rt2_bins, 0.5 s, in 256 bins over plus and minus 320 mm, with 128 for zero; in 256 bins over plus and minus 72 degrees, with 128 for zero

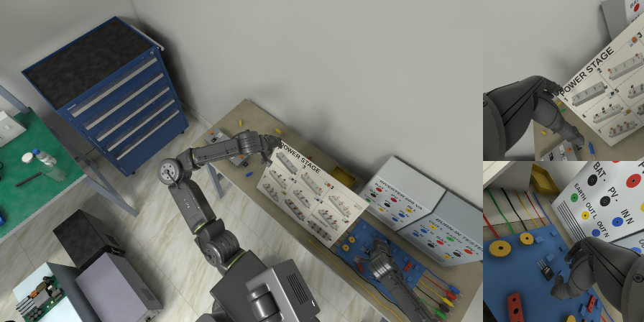R 508 -181 48, 3 -10 -99, 95 32 -1, 19, tips 14 17 90, 14 60 91, 5 37 62, -8 34 55, -18 33 50. L 448 331 312, 0 0 -100, -100 0 0, 81, tips 13 10 103, 18 -89 104, 3 -90 105, -11 -90 102, -24 -88 86. Base. Camera 51 11 1211, 29 37 -88, 71 -70 -7

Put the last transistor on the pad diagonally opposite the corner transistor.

0 128 128 125 127 128 112 202 128 128 128 128 128 128 128 128 128 128 128 128 128 127 128 128 128 128 128 128 128 0 128 128 128 128 128 128 128 128 128 128 128 128 128 128 128 128 128 128
